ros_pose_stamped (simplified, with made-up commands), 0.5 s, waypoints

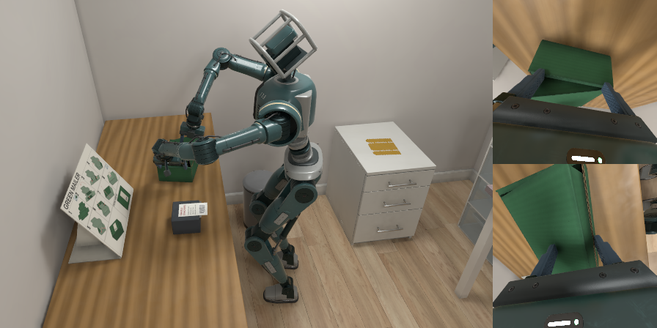R 475 -8 115, 22 1 -98, -97 -2 -22, 70. L 524 130 93, 2 -56 -83, 100 2 0, 109. Base. Camera 14 1567 1119, 10 -82 -56, -99 -11 -1
right_pose: {position: {x: 0.4748, y: -0.0083, z: 0.1147}, orientation: {x: -0.711, y: 0.694, z: -0.075, w: 0.083}}
right_gripper: {position: 0.0703}
left_pose: {position: {x: 0.5241, y: 0.1300, z: 0.0934}, orientation: {x: 0.668, y: 0.684, z: -0.203, w: 0.211}}
left_gripper: {position: 0.1094}
base: {forward: 0.0000, left: 0.0000, turn_left: 0.000}

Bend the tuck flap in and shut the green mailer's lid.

right_pose: {position: {x: 0.4693, y: -0.0084, z: 0.0967}, orientation: {x: -0.717, y: 0.696, z: 0.024, w: -0.019}}
right_gripper: {position: 0.0628}
left_pose: {position: {x: 0.5197, y: 0.1457, z: 0.1309}, orientation: {x: 0.685, y: 0.670, z: -0.140, w: 0.249}}
left_gripper: {position: 0.0946}
base: {forward: -0.0001, left: 0.0000, turn_left: 0.000}
